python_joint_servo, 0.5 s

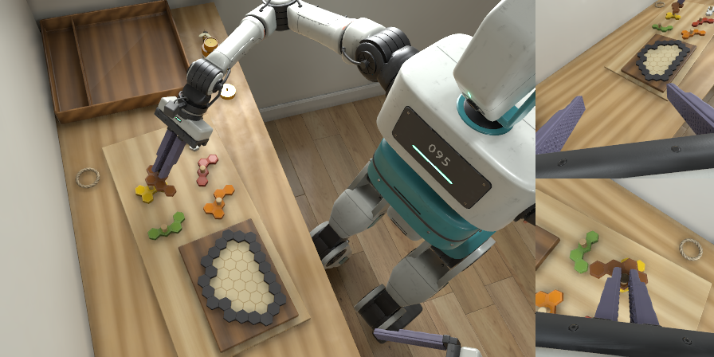R joints 3 73 -4 112 -115 61 14, 506 -417 100, 57 9 -82, 18 -98 1, 13. L joints 17 51 6 126 -91 81 -21, 449 208 239, 45 -66 -60, -84 -54 -4, 128. Torso joints 316. Base. Camera 714 142 1083, -36 -35 -87, -79 60 8
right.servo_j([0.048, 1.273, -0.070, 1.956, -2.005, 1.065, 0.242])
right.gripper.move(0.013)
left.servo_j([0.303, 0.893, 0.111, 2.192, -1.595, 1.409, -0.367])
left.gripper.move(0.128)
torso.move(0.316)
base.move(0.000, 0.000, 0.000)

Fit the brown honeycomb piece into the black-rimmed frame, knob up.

right.servo_j([0.377, 0.969, -0.369, 2.154, -2.505, 1.535, 0.859])
right.gripper.move(0.000)
left.servo_j([0.304, 0.894, 0.112, 2.192, -1.594, 1.410, -0.366])
